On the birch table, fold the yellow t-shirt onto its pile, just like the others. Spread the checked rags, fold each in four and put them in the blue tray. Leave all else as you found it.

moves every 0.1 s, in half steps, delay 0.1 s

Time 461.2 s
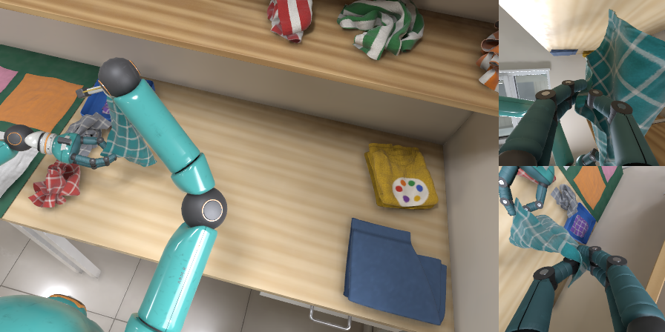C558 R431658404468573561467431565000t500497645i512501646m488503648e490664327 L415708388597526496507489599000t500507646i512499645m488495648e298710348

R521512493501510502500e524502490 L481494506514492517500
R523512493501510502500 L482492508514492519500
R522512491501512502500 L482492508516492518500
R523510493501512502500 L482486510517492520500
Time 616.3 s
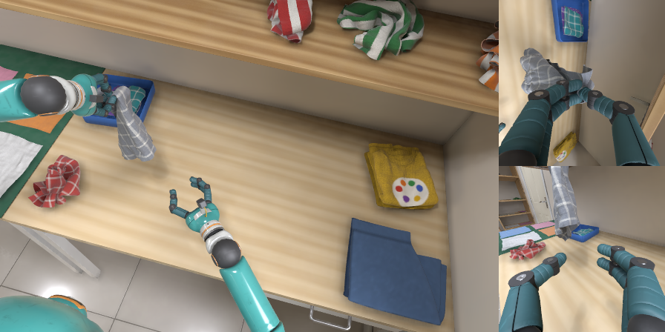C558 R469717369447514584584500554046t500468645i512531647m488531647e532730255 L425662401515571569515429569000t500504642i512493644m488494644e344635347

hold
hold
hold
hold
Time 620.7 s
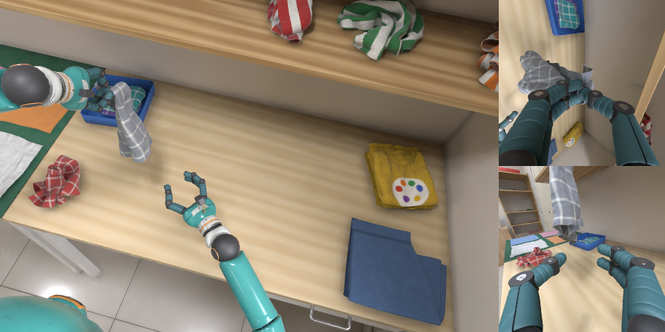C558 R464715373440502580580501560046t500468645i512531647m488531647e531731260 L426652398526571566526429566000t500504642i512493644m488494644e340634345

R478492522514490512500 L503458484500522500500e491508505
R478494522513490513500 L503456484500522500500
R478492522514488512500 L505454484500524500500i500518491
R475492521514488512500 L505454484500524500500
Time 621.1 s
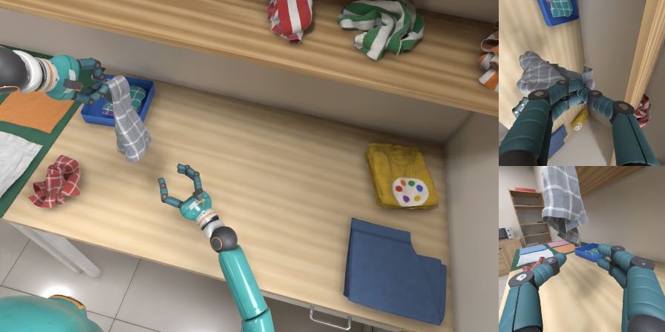C558 R458713377433488574574502567046t500468645i512531647m488531647e520745267 L427643394537571560537429560000t500504642i512493644m488494644e339634345

R475492521514490512500i500499500m500499500 L503456484500522500500
R478492522514490512500t500501500 L503458484502522499500
R479494519514490510500 L505460484502520499500m500517492
R480494517511492509500 L504464486500518500500
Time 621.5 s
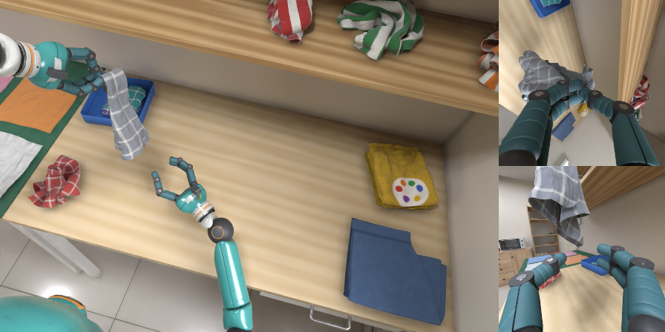C558 R453711382429474566568501574045t500469645i512530647m488530647e506756274 L428633390546570554546429553000t500504642i512493644m488494644e339633344

R484494516509492510500 L505468488500516500500
R488496514509494508500 L503472491500514500500
R489496510506496506500 L502478493500512500500
R493498504503496503500 L501490496
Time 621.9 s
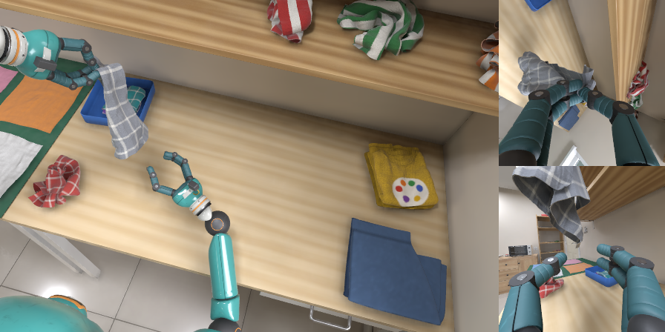C558 R449710384428466560564500577044t500469645i512530647m488530647e498759279 L429627388552571548552429548000t500504642i512493644m488494644e341632344

Li500518491
hold
hold
hold
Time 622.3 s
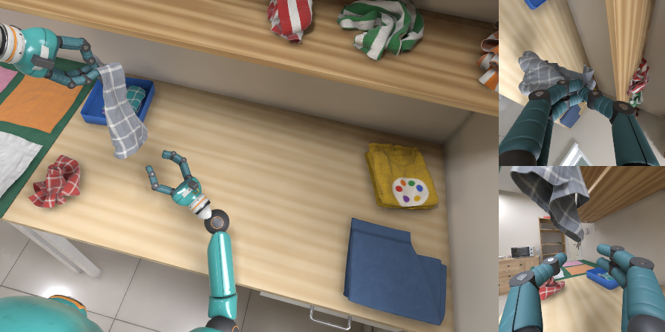C558 R449709384427466559563500577044t500469645i512530647m488530647e497759280 L429627388552571548552429547000t500504642i512493645m488494644e341632344

hold
R498500501
R496498506
R491492511i500499500m500499500
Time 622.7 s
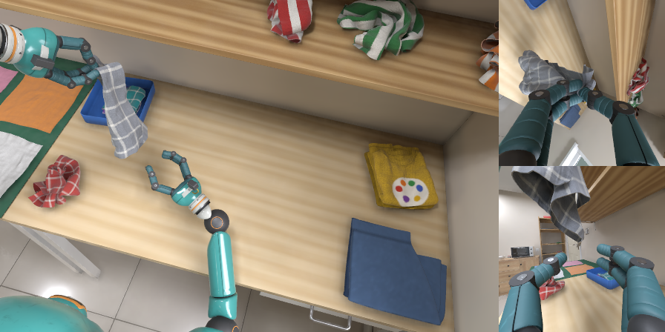C558 R449709385427466559563500577044t500469645i512530647m488530647e497759280 L429627388552571548552429547000t500504642i512493645m488494644e341632344

R488490514t500501500
R484488516
R481486519t500504499i500497499m500497499
R480486521t500501500i500499500m500499500 L500498500
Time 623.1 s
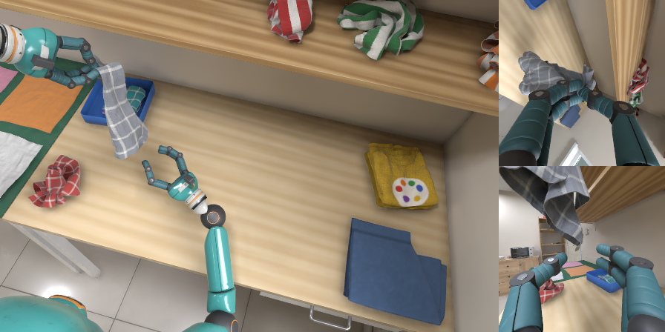C558 R446707388427466559563500577042t500470645i512529647m488529647e496758285 L429627388552571548552429547000t500504642i512493645m488494644e341632344

R478486522
R476486523
R474484523
R472484524
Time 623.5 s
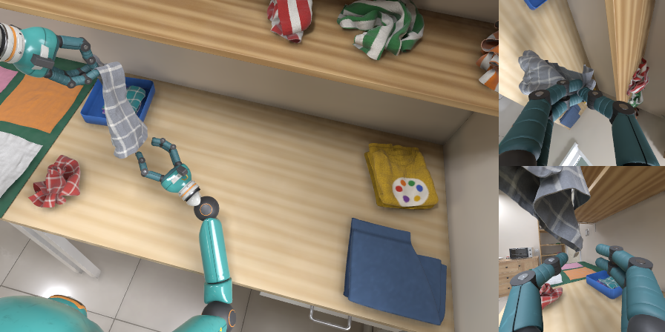C558 R440703393427466559563500577041t500470645i512529647m488528647e495755290 L429627388552571548552429547000t500504642i512493645m488494644e341631343

R472486524
R475488521e497486524
R476490518
R480492517
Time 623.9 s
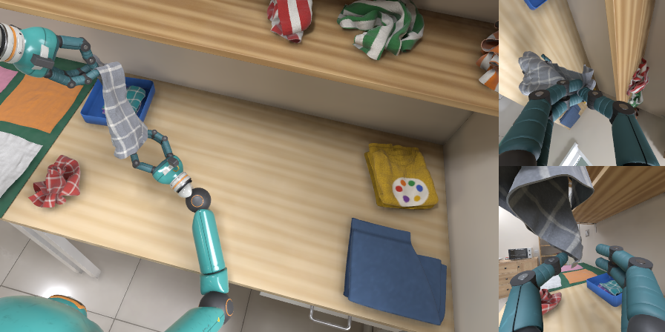C558 R435701398427466559563500577041t500470645i512529647m488528647e493753296 L429627388552571548552429547000t500504642i512493645m488494644e341631343

R482494514 L500500500
R485494511
R492496507
hold
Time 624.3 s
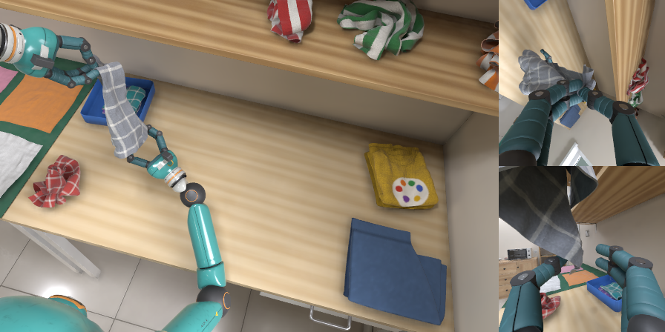C558 R432700400427466560563500577041t500470645i512529647m488528647e491752299 L429627388552571548552429547000t500504642i512493645m488494644e341631343

hold
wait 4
R499500498
hold
hold
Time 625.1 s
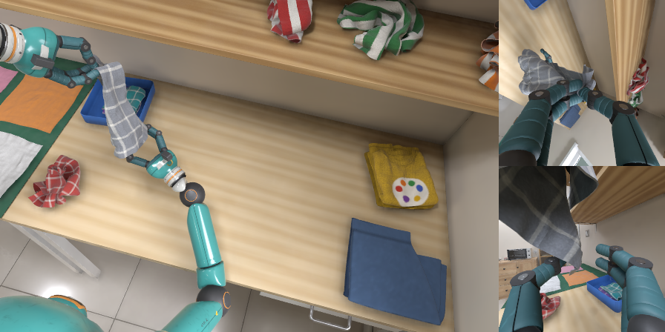C558 R432699400427466560564500577041t500470645i512529647m488528647e491752299 L429627388552571548552429547000t500504642i512493645m488494644e341631343

hold
Rt500502500i500498500m500498500
R499500498t500508499i500494499m500494499
Rt500505500i500495500m500495500
R497500499t500504500i500495500m500495500
R497500499t500503500i500496500m500496500
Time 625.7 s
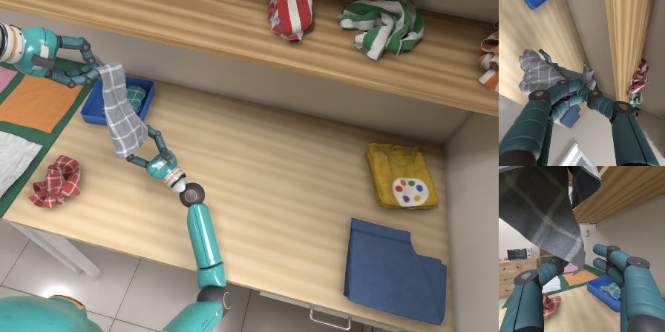C558 R431699400427466560564500577030t500476645i512523647m488523647e492752299 L429627388552571548552429547000t500504642i512493645m488494644e341631343

Rt500504499i500497499m500497499
R497500499t500513496i500490497m500490497
Rt500504500i500496500m500496500
R499500498
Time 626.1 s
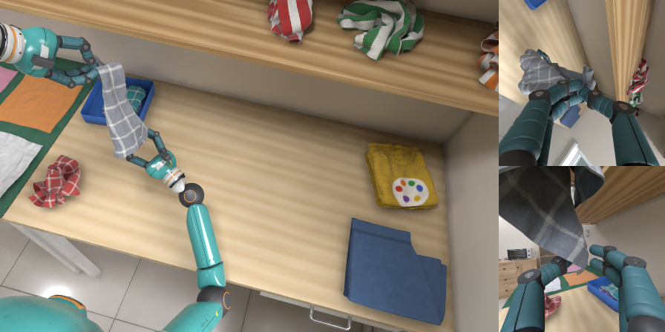C558 R431699400427466560564500577014t500485643i512516645m488516645e491752298 L429627388552571548552429547000t500504642i512493645m488494644e341631343

R499500496t500500503i500499502m500499502
Rt500502501i500497501m500497501
R497500499t500504500i500496500m500496500
Rt500505500i500495500m500495500
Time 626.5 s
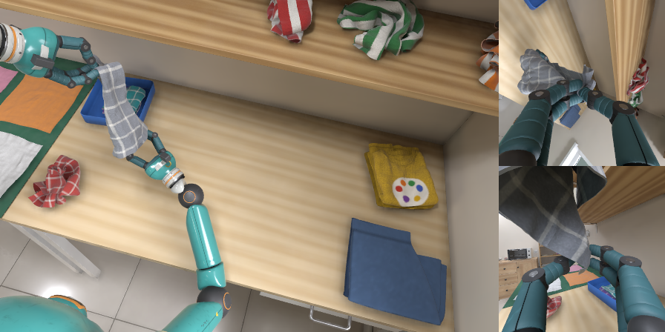C558 R431699399427466560564500577012t500485645i512515647m488515647e492752298 L429627388552571548552429547000t500504642i512493645m488494644e341631343

R497500499t500505500i500495500m500495500
Rt500504500i500495500m500495500
Rt500505500i500495500m500495500
Rt500505500i500495500m500495500
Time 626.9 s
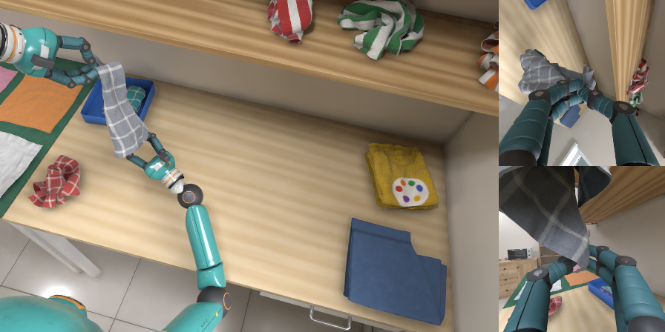C558 R430699399427466560563500577003t500490645i512510647m488510647e492752298 L429627388552571548552429547000t500504642i512493645m488494644e341631343

Rt500505500i500495500m500495500
Rt500505500i500494500m500494500
Rt500506500i500494500m500493500
Rt500507497i500494497m500494497
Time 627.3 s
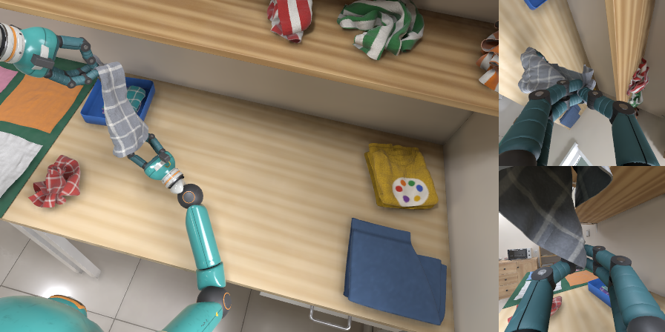C558 R430699399427466560564500577000t500493647i512506648m488506649e492752298 L429627388552571548552429547000t500504642i512493645m488494644e341631343

Rt500520490i500484492m500483492
Rt500530481i500475486m500475486
Rt500532478i500473484m500472484
Ri500473485m500474485
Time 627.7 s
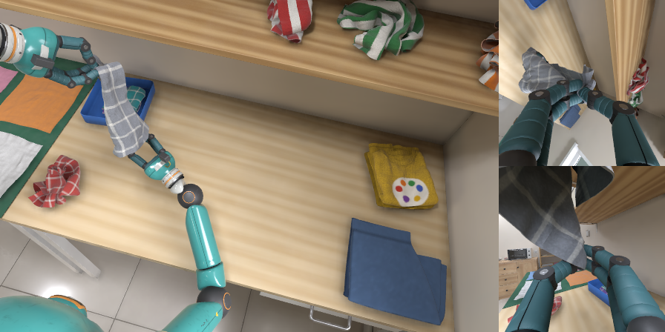C558 R430699399427466560564500577000t500496646i512505647m488504647e492752298 L429627388552571548552429547000t500504642i512493645m488494644e341631343

hold
hold
Rt500530480
hold
hold
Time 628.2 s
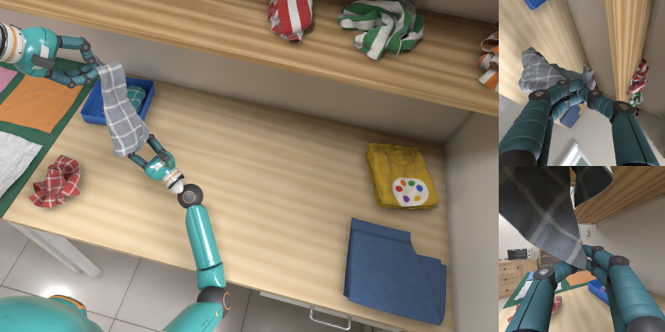C558 R430699399427466560563500577000t500496646i512504647m488503647e492752298 L429627388552571548552429547000t500504642i512493645m488494644e341631343

hold
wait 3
R504496499498502494500 L490506503497500499500
R508492499498502488500 L481514506495500497500
R512490498499504484500 L471518509495500497500
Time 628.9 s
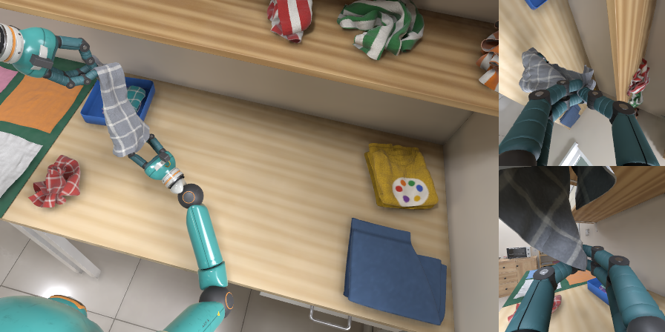C558 R431699399427469561564498577000t500496646i512504647m488503647e495749298 L427628388553571547552429548000t500504642i512493645m488494644e339633344

R512490498498504482500 L467520509495500497500
R514488498500504479500 L465522509493500498500
R513486496499504477500 L463524510492500496500
R513484496498504475500 L459526511492500496500
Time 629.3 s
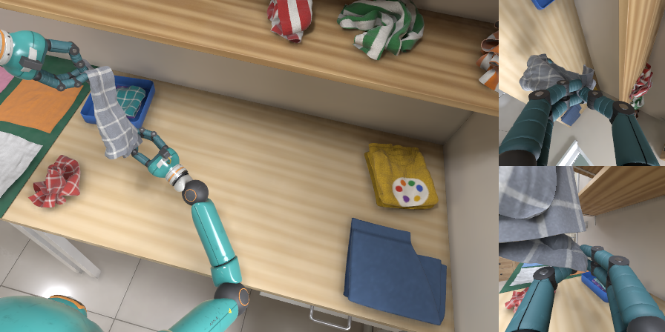C558 R434697398425481564566488574000t500496646i512504647m488503647e507740299 L420633390554572544550431552000t500504642i512493645m488494644e331637346

R514482498498504473500 L458528512492500494500
R516484497498506473500 L459530511490500495500
R516484497497506472500 L459534511490498495500
R518482496497506470500 L463536510489498493500
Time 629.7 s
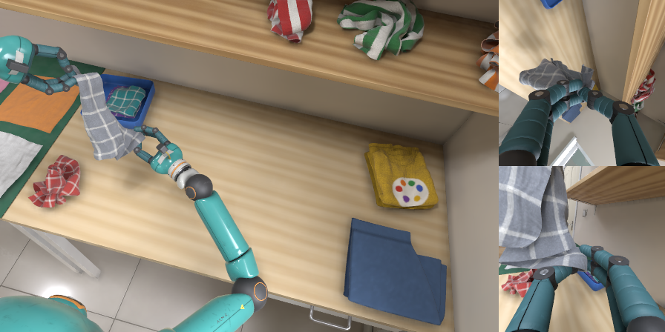C558 R438693398426497567566476572000t500497645i512504647m488503647e517726300 L411640393557572539547432557000t500504642i512493645m488495644e322642347

R518478496498506469500 L468536510487498492500e459522496
R516478497498506469500 L473538509487498492500
R516478497498506469500 L481538506487498494500
R516476497498508467500e516434505 L490540503485498492500
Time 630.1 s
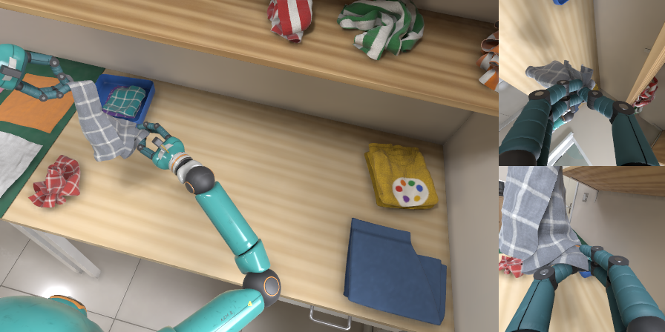C558 R442689397431515571562462569000t500497645i512504648m488503647e522713301 L405648394561572534542435564000t500504642i512493645m488495644e314647347

R516476497498508467500 L498542501484496490500
R514474498500506466500 L498542501484494490500
R512478498500506466500 L498544501484494488500
R512474498500508468500 L500544500483492487500
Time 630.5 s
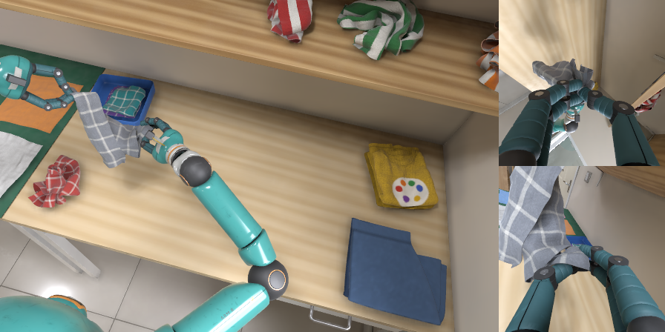C558 R446684397441531574555448566000t500497645i512504648m488503647e524700303 L405657394565571527535440572000t500504642i512493645m488495644e309652348

R512474498500508468500 L500544500483492487500
R510472497500506466500 L500544500483490487500
R510474497500506466500 L500544500482490485500
R508472498500508466500 L500544500480488483500
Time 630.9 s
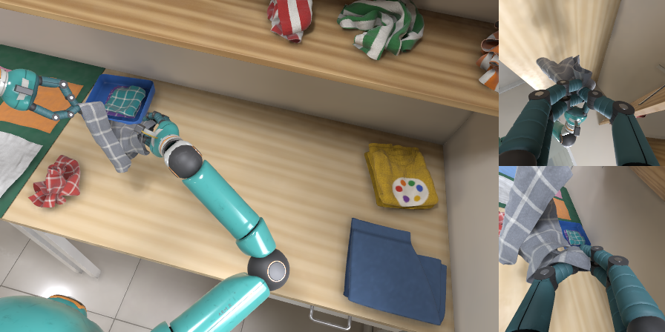C558 R448678396454544577544436563000t500497645i512504648m488503647e523689306 L405666394571567523523447582000t500504642i512493645m488495644e304658347

R508472499500508466500 L500544500480486483500
R508472498500506466500 L502544499480486483500
R508474498498506469500 L502544499479486481500
R506472498498508469500 L502542499479484481500
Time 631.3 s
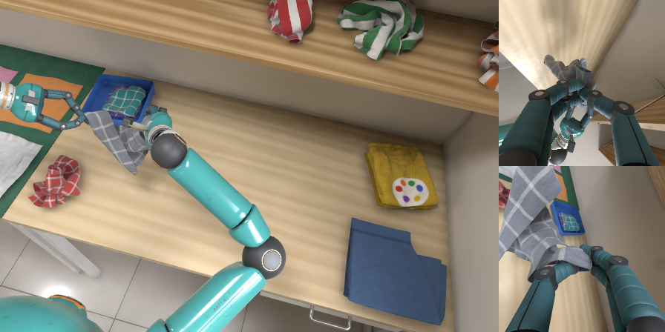C558 R451672396470553579531427561000t500498645i512504648m488503647e519679309 L405676394577561521508459591000t500504642i512493645m488495644e299663346

R504472499498508469500 L502540499479484481500
R504474499498508469500 L504540499480484483500
R504476499499508471500 L504540499480484483500
R504474499497506472500 L504536499480484483500
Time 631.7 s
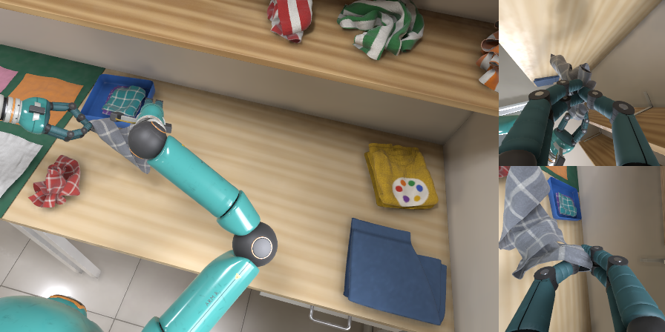C558 R452666395488559580518422560000t500498645i512504648m488503647e513670313 L406684394582554522492473596000t500504642i512493645m488496644e295667344

R502476499498506473500 L503536497480484483500
R503478501498506475500 L505534496482486485500
R503480501499506477500 L504530499485486486500
R502482499500506479500 L504526501486488488500
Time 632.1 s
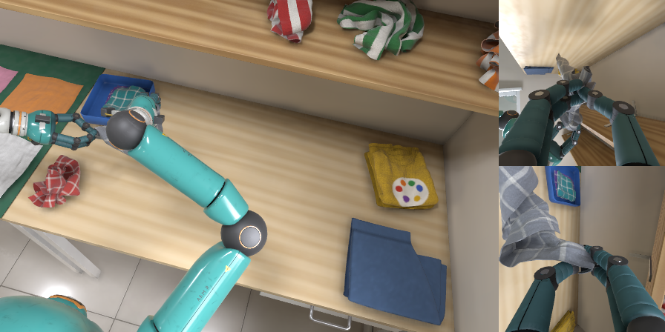C558 R453661395502561579506421561000t500498645i512504648m488503647e507663316 L407691394585547525479488597000t500504642i512493645m488496644e292670343

R500484500498504480500 L506526498486488488500
R500484500498504482500 L506522498488490489500
R500488500500504485500 L503518497491492490500
R500494500 L502512499494496496500
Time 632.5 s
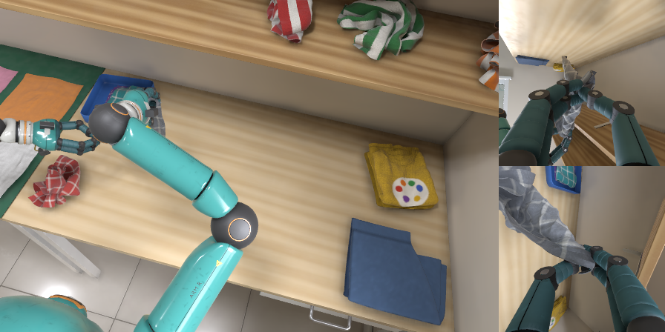C558 R454658395513561578498422562000t500498645i512504648m488504647e503659317 L408696393587542527471499596000t500504642i512493645m488496644e292671342

L500504500497498499500e501490497
Re501494496 Le499492498
hold
hold
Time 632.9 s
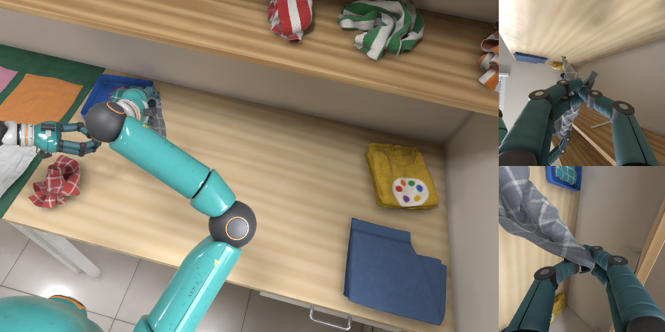C558 R454658395514561578498421562000t500498645i512504648m488504647e503658317 L408697393587542527470501595000t500504642i512493645m488496644e292670342

L500500500
R500500500
hold
hold
